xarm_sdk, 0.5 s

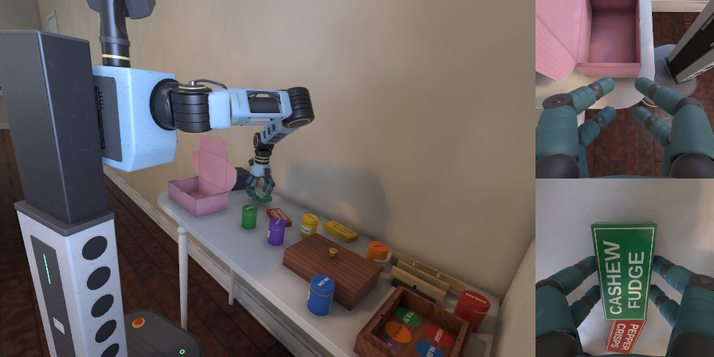R 491 -205 809, 0 0 -100, 88 -47 0, 49, tips 19 -32 131, 19 32 131, -19 32 131, -19 -32 131. L 371 187 927, -20 -61 -76, -95 31 0, 20, tips 19 18 131, 19 -18 131, -19 -18 131, -19 18 131. Base. Camera -398 -661 1217, 86 41 -32, 46 -88 10
right.set_servo_cartesian([490.9, -205.4, 809.3, 180.0, -0.2, 62.2])
right.set_gripper_position(370)
right.move_thumb(18.6, -32.4, 130.9)
right.move_index(18.6, 32.3, 131.1)
right.move_middle(-18.6, 32.3, 131.1)
right.move_ring(-18.6, -32.5, 131.0)
left.set_servo_cartesian([371.2, 186.8, 926.5, -179.8, -40.2, -108.2])
left.set_gripper_position(150)
left.move_thumb(18.6, 17.9, 131.1)
left.move_index(18.6, -18.0, 130.6)
left.move_middle(-18.6, -18.0, 130.6)
left.move_ring(-18.6, 18.1, 130.6)
base.move(0.0, 0.0, 0.0)

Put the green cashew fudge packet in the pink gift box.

right.set_servo_cartesian([412.8, -241.5, 932.6, 180.0, 0.0, 76.7])
right.set_gripper_position(259)
right.move_thumb(18.6, -24.2, 129.5)
right.move_index(18.6, 18.0, 128.2)
right.move_middle(-18.6, 18.0, 128.2)
right.move_ring(-18.6, -18.3, 128.2)
left.set_servo_cartesian([370.7, 186.3, 926.8, -179.7, -40.1, -108.2])
left.set_gripper_position(153)
left.move_thumb(18.6, 17.7, 131.0)
left.move_index(18.6, -18.3, 130.6)
left.move_middle(-18.6, -18.3, 130.6)
left.move_ring(-18.6, 18.3, 130.6)
